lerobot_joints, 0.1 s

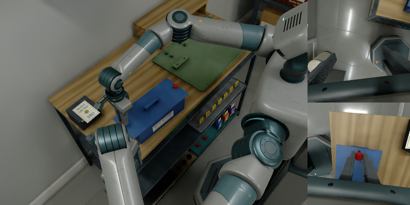R joints 100 -11 -100 67 -77 83 6, 594 196 134, 0 0 -100, 94 -34 0, 20. L joints 117 82 -89 126 -70 110 -127, 391 450 271, 0 0 -100, 9 -100 0, 128. Torso joints 650. Base. Camera 116 669 1087, 34 -51 -79, -88 -47 -8
{"right_j1.pos": 99.6, "right_j2.pos": -11.0, "right_j3.pos": -99.9, "right_j4.pos": 66.9, "right_j5.pos": -76.7, "right_j6.pos": 82.6, "right_j7.pos": 6.1, "right_grip.pos": 16, "left_j1.pos": 116.9, "left_j2.pos": 81.6, "left_j3.pos": -88.9, "left_j4.pos": 126.1, "left_j5.pos": -70.0, "left_j6.pos": 109.6, "left_j7.pos": -127.1, "left_grip.pos": 100, "t1.pos": 650.5, "forward.pos": 0.0, "left.pos": 0.0, "turn_left.pos": 0.0}

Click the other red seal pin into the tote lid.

{"right_j1.pos": 98.8, "right_j2.pos": -11.0, "right_j3.pos": -100.5, "right_j4.pos": 66.9, "right_j5.pos": -77.2, "right_j6.pos": 82.0, "right_j7.pos": 6.1, "right_grip.pos": 0, "left_j1.pos": 116.8, "left_j2.pos": 81.6, "left_j3.pos": -88.9, "left_j4.pos": 126.1, "left_j5.pos": -70.0, "left_j6.pos": 109.6, "left_j7.pos": -127.1, "left_grip.pos": 100, "t1.pos": 650.4, "forward.pos": 0.1, "left.pos": 0.1, "turn_left.pos": 0.0}
